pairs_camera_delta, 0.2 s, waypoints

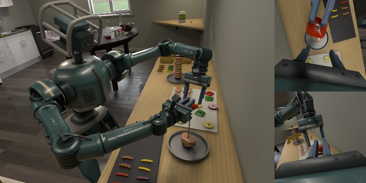R 223 40 737, 72 -37 59, 69 31 -65, 14. L 259 37 817, -16 96 23, -75 -27 61, 64. Base. Camera 704, -9 -86 -50

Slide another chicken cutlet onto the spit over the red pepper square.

R: position x=+15 y=+4 z=+17 rotation rx=+0.1 ry=+0.2 rz=+0.1 | L: position x=-14 y=+20 z=+48 rotation rx=+0.1 ry=-3.0 rz=-2.0 | base forward=+0 left=+0 turn_left=+0.0
